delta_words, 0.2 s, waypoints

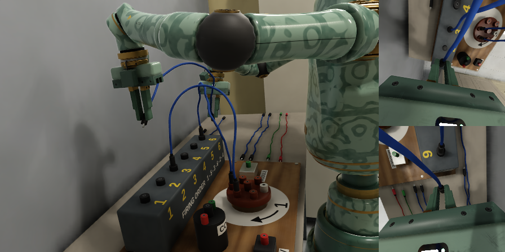R 50 281 1053, -18 96 -22, -94 -11 32, 13. L -133 161 682, 0 100 -1, 93 0 -36, 14. Base. Camera 1266, -4 29 96, 99 14 0

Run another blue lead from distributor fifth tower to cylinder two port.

R right 7 down 4 near 29 tipnear 3 cw 1 tipleft 1 close 13 L left 1 down 8 near 1 tipaway 5 tipright 2 close 13 B500500500
